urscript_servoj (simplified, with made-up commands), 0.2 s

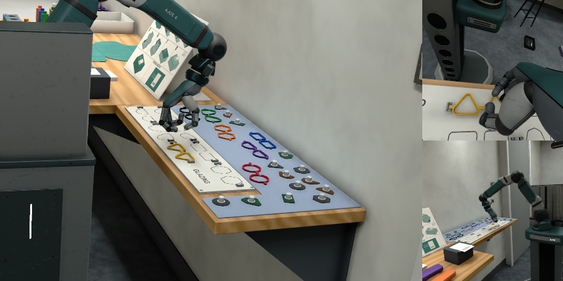R joints 82 24 98 82 -139, 83 -414 59, -38 -14 -91, 41 86 -30, 7, tips 18 32 106, 18 63 107, 6 43 73. Torso joints 485. Base. Camera -1550 187 653, 87 -36 -33, -35 -93 11
servoj([1.4344, 0.4258, 1.7114, 1.4230, -2.4294])
rq_move(237)
set_thumb([0.018, 0.032, 0.106])
set_index([0.018, 0.063, 0.107])
set_middle([0.006, 0.043, 0.073])
set_torso([0.485])
set_base([0.000, 0.000, 0.0000])

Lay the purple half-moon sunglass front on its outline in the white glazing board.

servoj([1.4277, 0.3555, 1.7610, 1.3238, -2.1565])
rq_move(239)
set_thumb([0.018, 0.031, 0.106])
set_index([0.018, 0.064, 0.107])
set_middle([0.006, 0.043, 0.075])
set_base([0.000, 0.000, -0.0002])
